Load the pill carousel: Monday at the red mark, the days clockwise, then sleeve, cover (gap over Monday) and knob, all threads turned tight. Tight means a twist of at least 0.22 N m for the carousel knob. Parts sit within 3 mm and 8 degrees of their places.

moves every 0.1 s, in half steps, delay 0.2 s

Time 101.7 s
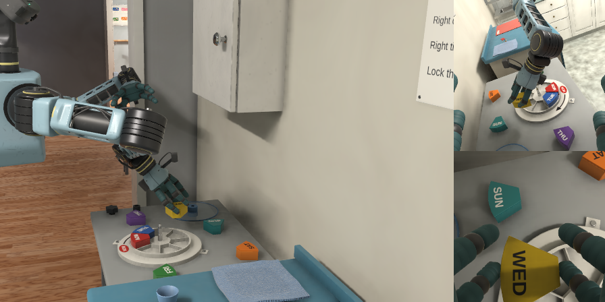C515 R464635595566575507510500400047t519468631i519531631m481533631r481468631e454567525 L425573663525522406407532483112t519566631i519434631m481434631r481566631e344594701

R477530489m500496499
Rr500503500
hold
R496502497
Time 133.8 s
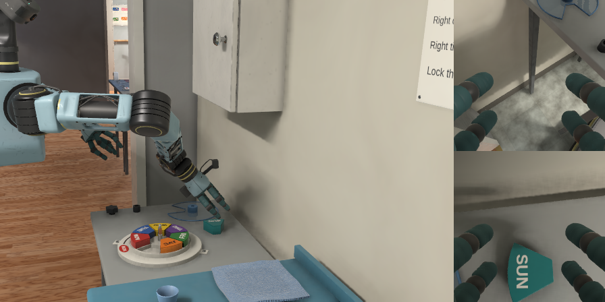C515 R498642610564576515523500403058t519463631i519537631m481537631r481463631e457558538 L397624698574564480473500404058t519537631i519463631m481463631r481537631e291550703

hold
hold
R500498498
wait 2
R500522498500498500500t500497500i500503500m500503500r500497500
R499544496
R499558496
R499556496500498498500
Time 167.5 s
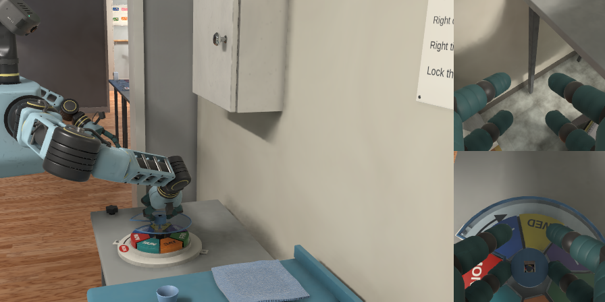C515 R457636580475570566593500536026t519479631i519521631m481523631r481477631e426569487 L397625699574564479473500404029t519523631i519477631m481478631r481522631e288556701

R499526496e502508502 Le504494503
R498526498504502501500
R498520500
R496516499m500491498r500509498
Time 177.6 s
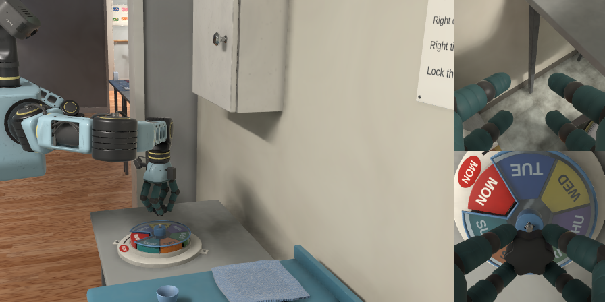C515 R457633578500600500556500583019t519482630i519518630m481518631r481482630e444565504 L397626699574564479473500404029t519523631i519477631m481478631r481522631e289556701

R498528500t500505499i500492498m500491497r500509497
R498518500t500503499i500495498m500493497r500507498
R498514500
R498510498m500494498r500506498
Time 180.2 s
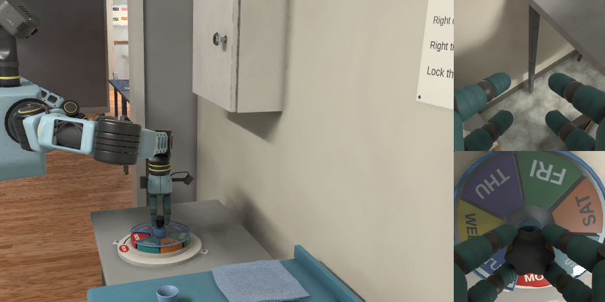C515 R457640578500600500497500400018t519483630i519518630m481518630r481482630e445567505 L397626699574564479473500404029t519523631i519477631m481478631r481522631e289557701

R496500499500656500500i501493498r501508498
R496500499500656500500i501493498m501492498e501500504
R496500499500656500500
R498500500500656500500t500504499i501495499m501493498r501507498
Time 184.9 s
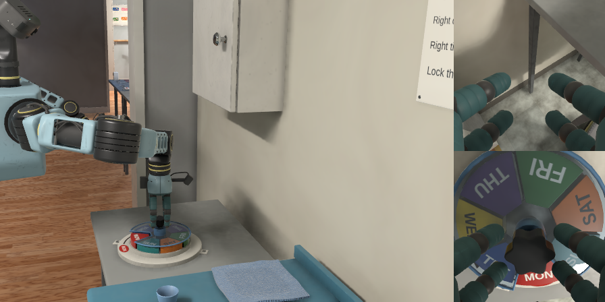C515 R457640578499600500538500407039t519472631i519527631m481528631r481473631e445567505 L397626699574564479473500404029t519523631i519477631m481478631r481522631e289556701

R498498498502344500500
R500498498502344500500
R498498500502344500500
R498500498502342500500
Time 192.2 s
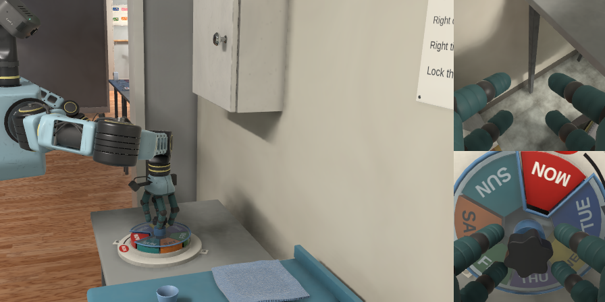C515 R457640578499600500422499562039t519472631i519528631m481527631r481473631e445567505 L397626699574564479473500404029t519523631i519477631m481478631r481522631e289557701

R498498498502342500500
R498498498502342500500e500496502
R498500498502342500500
R498500500502342498500
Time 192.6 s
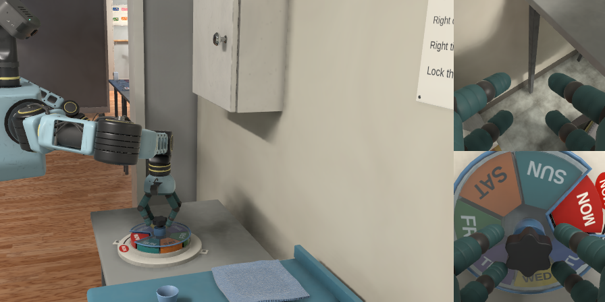C515 R457640578499600500401499483039t519472631i519528631m481527631r481473631e445567505 L397626699574564479473500404029t519523631i519477631m481478631r481522631e289557701

R498500500500342498500
R498498500500344500500
R498498498500344500500e501494504
R498500498500342500500
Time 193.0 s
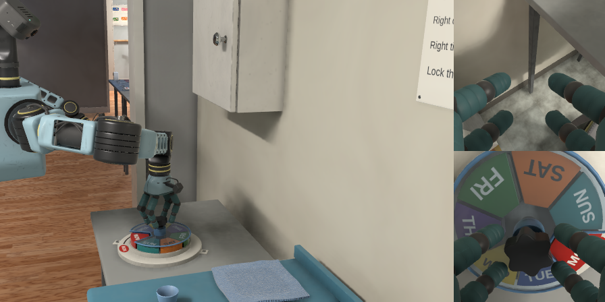C515 R457640579500600500447500415039t519472631i519528631m481527631r481473631e445567505 L397626699574564479473500404029t519523631i519477631m481478631r481522631e288557701

R498500498502342500500
R498500498502342500500
R498500498502342500500
R500498498502342500500e500496502
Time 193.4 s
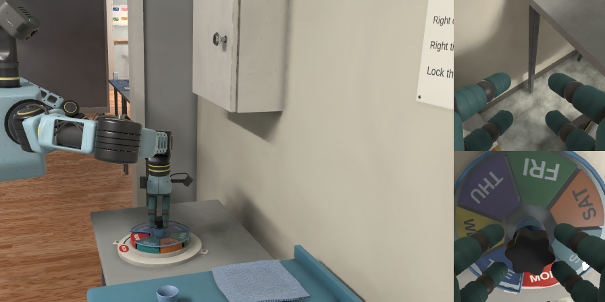C515 R457640578500600500528500404039t519472631i519528631m481527631r481473631e445567505 L397626699574564479473500404029t519523631i519477631m481478631r481522631e288557700

R500498498500342500500
R500498500500344500500
R498500500500342500500
R498500500502342500500
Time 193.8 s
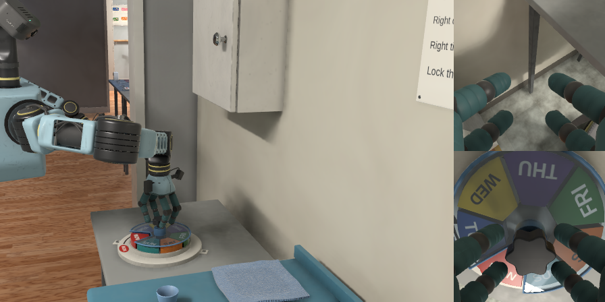C515 R457640578500600500594500467039t519472631i519528631m481527631r481473631e445566505 L397626699574564479473500404029t519523631i519477631m481478631r481522631e288557700

R498500498502342500500e500496502
R498500498502346500500
R498498498500362500500
R498498498500384500500
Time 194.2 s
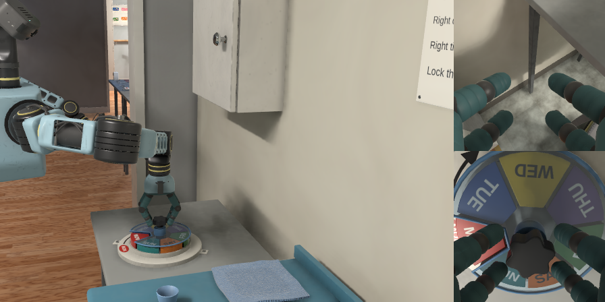C515 R457640578500600500592500539039t519472631i519528631m481527631r481473631e445566505 L397626699574564479473500404029t519523631i519477631m481478631r481522631e288557700

R498498498500422500500
hold
R500500500500482500500
hold
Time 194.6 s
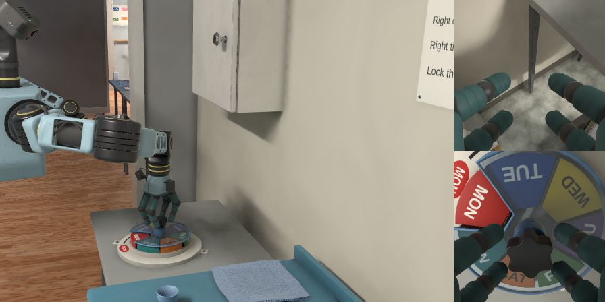C515 R457640578500600500555500584039t519472631i519528631m481527631r481473631e445566505 L397626699574564479473500404029t519523631i519477631m481478631r481522631e288557700

hold
hold
Rt500506500i500495500m500495500r500504500
hold
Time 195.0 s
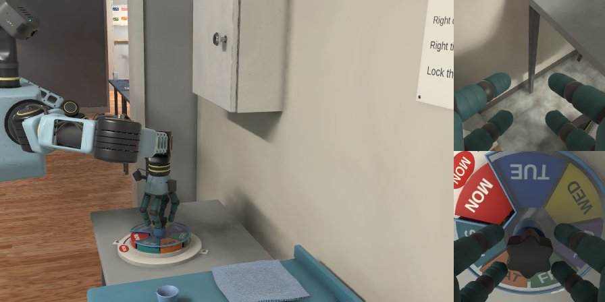C515 R457640579500600500551500586039t519472631i519528631m481527631r481473631e445566505 L397626699574564479473500404029t519523631i519477631m481478631r481522631e288557700

R498498498500502500500t500506500i500495500m500495500r500504500
Rt500505500i500495500m500495500r500504500
Ri500495500m500495500r500504500
R498500498500506500500r500504500
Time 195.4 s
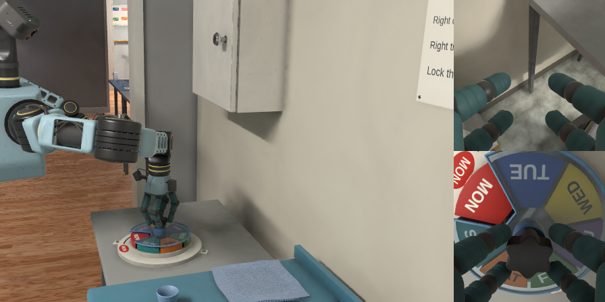C515 R457640578499600500552500586025t519480631i519521631m481521631r481478631e445566505 L397626699574564479473500404029t519523631i519477631m481478631r481522631e288557700

R498500498500528500500t500503499i500497499m500497499
R498500498500558500500t500507498i500491497m500490497r500508498
R498500498500596500500t500509497i500489496m500488496r500510497e501496504
R498500500500626500500t500506498i500492498m500490497r500507498
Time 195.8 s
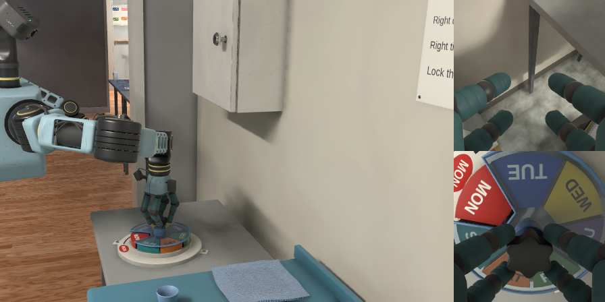C515 R457640578499600500561501579020t519482631i519518631m481520631r481481631e445566505 L397626699574564479473500404029t519523631i519477631m481478631r481522631e288557700

R498498500500644500500t500504498i500494498m500492497r500505498
R498498498500652500500m500493497
R498498498500656500500t500504499i500495498m500493498
R498498498498656500500i500494498m500492497e501500504
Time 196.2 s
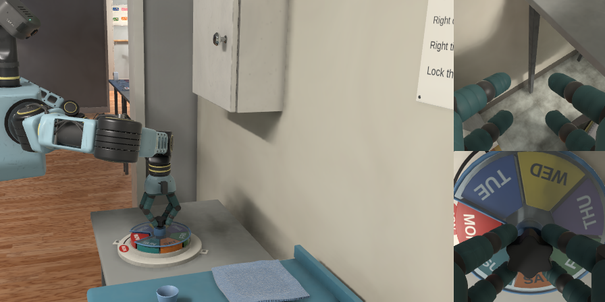C515 R457641578499600500598501521018t519483630i519517630m481519631r481481630e445566505 L397626699574564479473500404029t519523631i519477631m481478631r481522631e289557701

R496498497498658500500t500506498i500492497m500490497r500507498
R496498497498658500500
R496498497500658498500t500505498i500493498m500491497
R496498497500658498500r500506498e500498502
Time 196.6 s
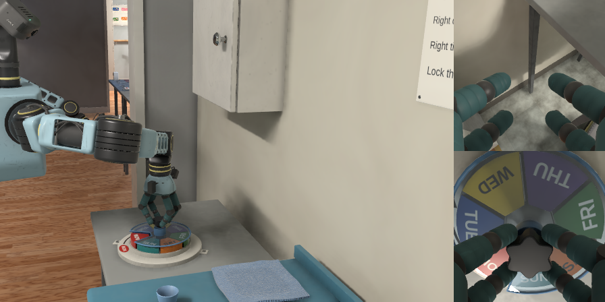C515 R457641578499600500581501441018t519483630i519517630m481519631r481482630e445567505 L397627699574564479473499404029t519523631i519477631m481478631r481522631e288557700

R496498499500656500500
R496498499500656500500
R496498499498656500500
R496498499498658500500i500492497r500507498
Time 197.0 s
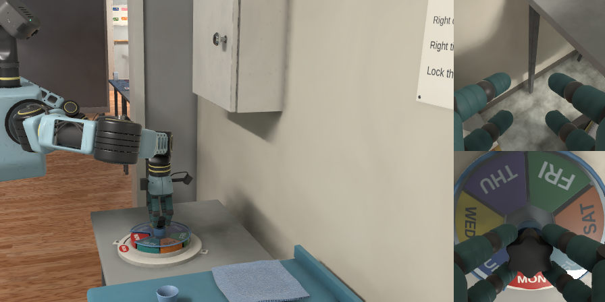C515 R457641578500600500500500400018t519483630i519518630m481519630r481482630e445567505 L397626699574564479473500404029t519523631i519477631m481478631r481522631e288557700

R496498499498658500500e502500500
R496498499500658500500
R496498499500658500500
R496498499500658500500i500492497m500490496r500508497e500498502
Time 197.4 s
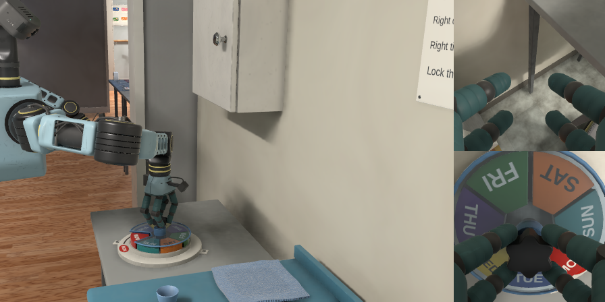C515 R457641578500600500433500426018t519483630i519517630m481518630r481482630e445567505 L397626699574564479473500404029t519523631i519477631m481478631r481522631e289556701

R496498499500658500500t499506498
R498498500500656500500m500490497
R498498500500656500500i500491497r500509497
R498498500500658500500t500507498m500490497
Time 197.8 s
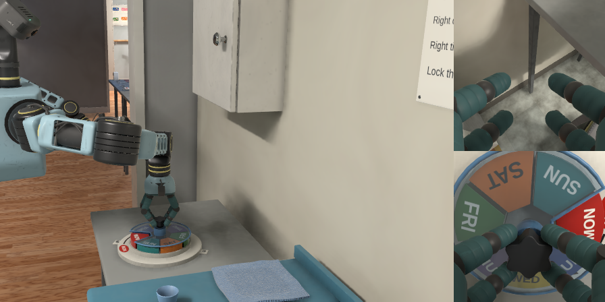C515 R457641578500600500401500511018t519483630i519517630m481518630r481481630e444567505 L397626699574564479473500404029t519523631i519477631m481478631r481522631e288557700

R498498500500658500500m500489496e501496504
R498498500500654500500
R498498500500638500500
R498498500500616500500
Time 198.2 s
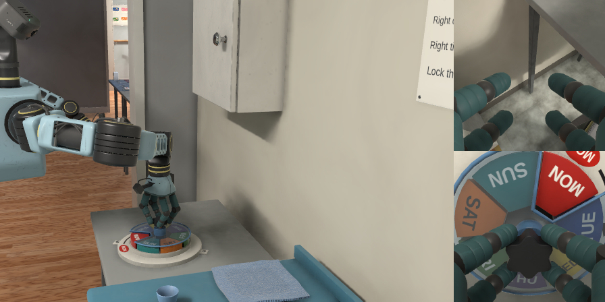C515 R457641578500600500433500575017t519483630i519517630m481518630r481482630e445567505 L397626699574564479473500404029t519523631i519477631m481478631r481522631e288557701

R498498500500578502500t500506498i500492497m500490497
R498498500500544500500
Rt499504499i500494498m500493498r500506498
Rt499503499i501496499m501494498r501504499
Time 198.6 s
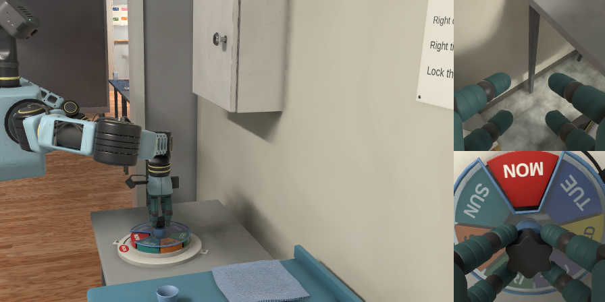C515 R457641578500600500478500598018t519483630i519517630m481518630r481481630e445568505 L397626699574564479473500404029t519523631i519477631m481478631r481522631e289557701

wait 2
Rt500503499i500497499m500496499r500504499
Rt500501500i500499500m500499500r500501500
Rt500499500i500501500m500501500r500499500
Rt500497500i500503500m500503500r500497500
Rt500495500i500505500m500505500r500495500
Rt500491500i500509500m500508500r500491500
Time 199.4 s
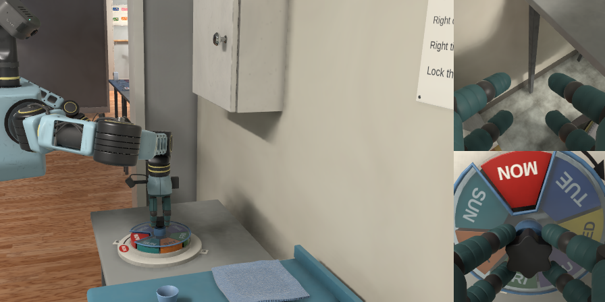C515 R457641578500600500481500598022t519480631i519519630m481520631r481479631e445568505 L397626699574564479473500404029t519523631i519477631m481478631r481522631e289557701

Rt500493500m500506500r500493500
Rt500496500r500497500
R498500498500494500500
R498500498500472500500
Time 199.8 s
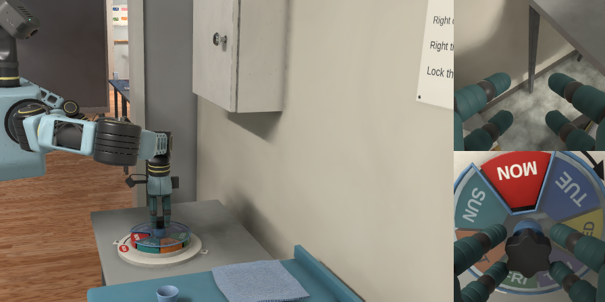C515 R457641578500600500481500598037t519473631i519526630m481527631r481472631e445568505 L397626699574564479473500404029t519523631i519477631m481478631r481522631e289557701

R498500498500442500500
R498500498500404500500
R498500498500374500500e500494500
R500498500500356500500
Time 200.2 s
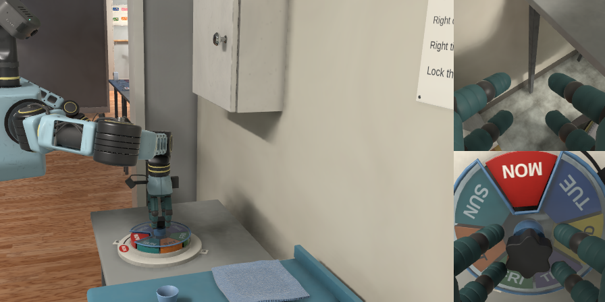C515 R457641578500600500464500593039t519472631i519527630m481527631r481472631e445568505 L397626699574564479473500404029t519523631i519477631m481478631r481522631e289557701

R500498500500348500500
R500498500500344500500
R498500498500344500500
R498500498500344500500e500496500
